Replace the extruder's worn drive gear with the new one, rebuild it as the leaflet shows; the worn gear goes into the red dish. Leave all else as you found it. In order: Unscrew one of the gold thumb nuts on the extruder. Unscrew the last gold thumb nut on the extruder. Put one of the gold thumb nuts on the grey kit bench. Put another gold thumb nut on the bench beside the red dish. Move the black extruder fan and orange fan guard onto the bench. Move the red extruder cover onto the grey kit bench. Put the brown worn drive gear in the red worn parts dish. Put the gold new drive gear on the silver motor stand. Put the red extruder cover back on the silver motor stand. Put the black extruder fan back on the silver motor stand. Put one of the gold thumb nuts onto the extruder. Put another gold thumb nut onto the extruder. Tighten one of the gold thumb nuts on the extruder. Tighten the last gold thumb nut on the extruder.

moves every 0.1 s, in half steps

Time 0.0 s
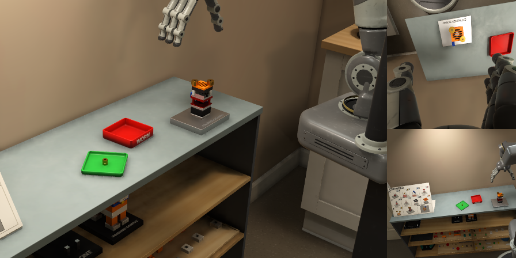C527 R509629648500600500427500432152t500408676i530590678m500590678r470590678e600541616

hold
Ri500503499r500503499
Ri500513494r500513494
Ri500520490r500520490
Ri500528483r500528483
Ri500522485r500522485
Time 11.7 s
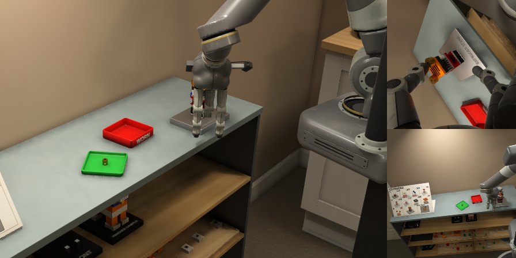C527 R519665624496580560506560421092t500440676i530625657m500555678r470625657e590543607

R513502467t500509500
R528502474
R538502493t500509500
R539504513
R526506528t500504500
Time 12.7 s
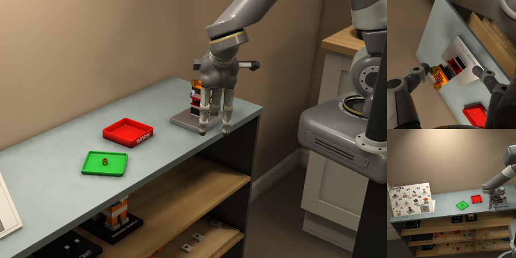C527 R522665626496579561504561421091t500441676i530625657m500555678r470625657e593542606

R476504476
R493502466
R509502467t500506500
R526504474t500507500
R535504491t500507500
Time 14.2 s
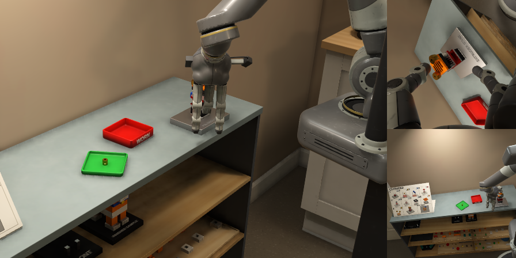C527 R517662623496580560505560420088t500444676i530625657m500555678r470625657e591543607

R486518497
R488516503t500499500
R479510512
R468508506
R467506493
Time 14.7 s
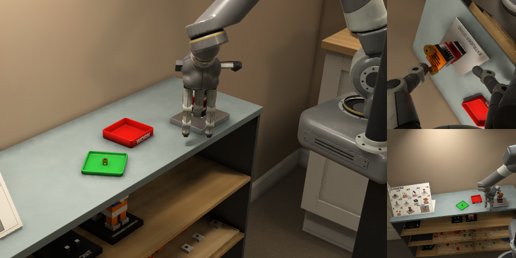C527 R511666624496580560505560420092t500439676i530625657m500555678r470625657e584545608

R478502476t500504500
R493502466t500505500
R509502467t500507500
R526502474t500509500
R535502491
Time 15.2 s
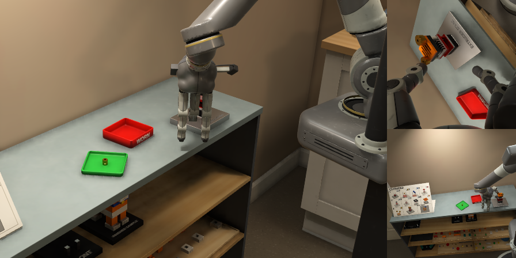C527 R510665617495579561506561421094t500437675i530625657m500555678r470625657e582546607

R537504509t500510501
R526506524t500509501
R511506533t500508501
R495508535
R478508530
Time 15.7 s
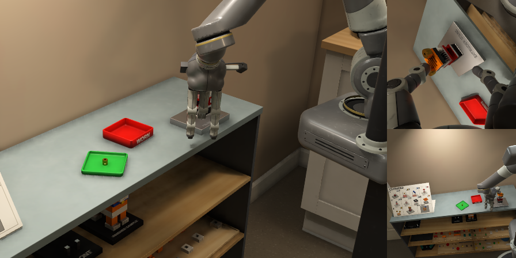C527 R515665622495579561505562421088t500444676i530625657m500555678r470625657e586544607

R467508513
R467508495t500505500e471514514
R476508478
R492506469
R509504467t500508500
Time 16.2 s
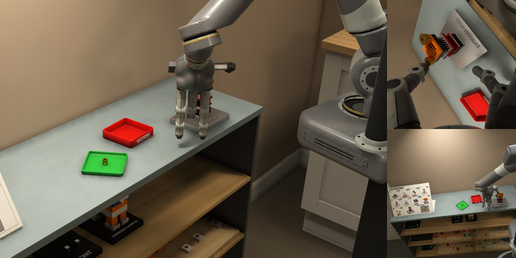C527 R508665620496579561505561421091t500440676i530625657m500555678r470625657e580547609

R526504476
R535506491t500509500
R537506509
R528506526
R513506539t500503501
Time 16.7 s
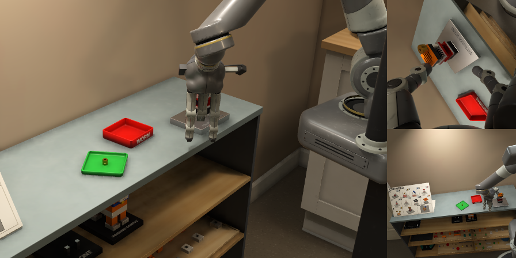C527 R515665618495579561506562422084t500448675i530625657m500555678r470625657e585545607

R495508541t500500501
R477510534t500498502
R463512517t500497501
R463510495t500500501
R477506486
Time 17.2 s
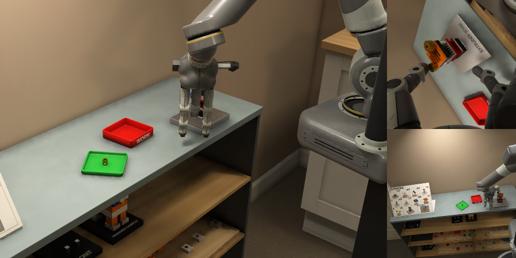C527 R509665624496579561505561421092t500440676i530625657m500555678r470625657e582546609

R491504491
Rt500506500
hold
Rt500507500
R501502488
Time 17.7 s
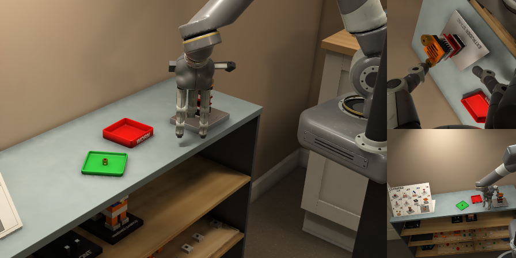C527 R508666623496580560505560421092t500440676i530625657m500555678r470625657e581547609

R502502472t500507500
R513502467t500508500
R528504474
R537504491t500509499
R539504511
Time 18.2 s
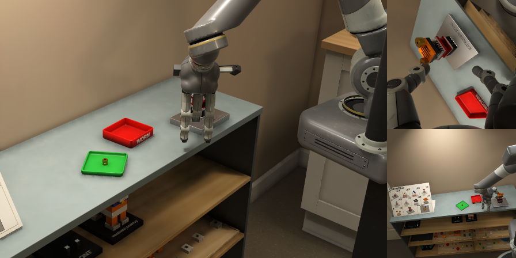C527 R512665616495579561506561421087t500444676i530625657m500555678r470625657e583546607

R528506528
R513508539
R495508539t500500501
R477510534t500498502
R463510519t500497502
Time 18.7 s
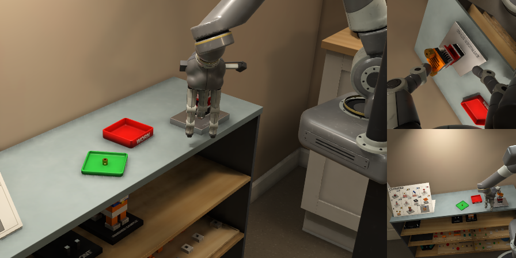C527 R513664623495579562504562422087t500445675i530625657m500555678r470625657e585545608

R464510497t500500501
R478508478
R493504466
R509504467
R526504476t500507501
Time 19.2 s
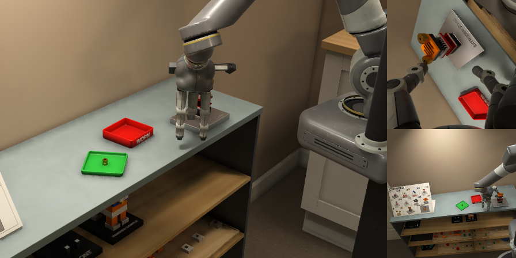C527 R508665619495579561506561421094t500438676i530625657m500555678r470625657e581547608

R535504491t500508501
R537504509t500509500
R526506526t500509500
R513508535t500509500
R497508534
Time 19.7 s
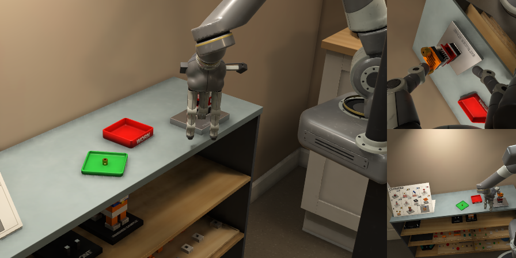C527 R515664621495579561506562421090t500442676i530625657m500555678r470625657e586544607

R478508528
R469510512
R469510494
R478508480
R492506469
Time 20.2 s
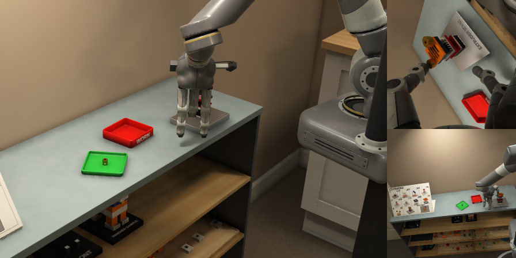C527 R508665622496579561505561421091t500440676i530625657m500555678r470625657e581546608

R509504467
R528504474t500510500
R537504491
R539506511
R528506528
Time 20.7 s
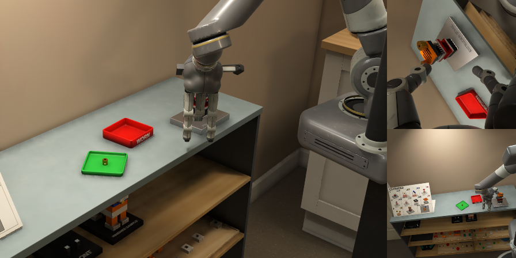C527 R513664617494579561507562421085t500446675i530625657m500555678r470625657e585545606

R515508541t500503501
R495510541t500500501
R477512534t500498501
R461510517t500497501
R461510495t500501501
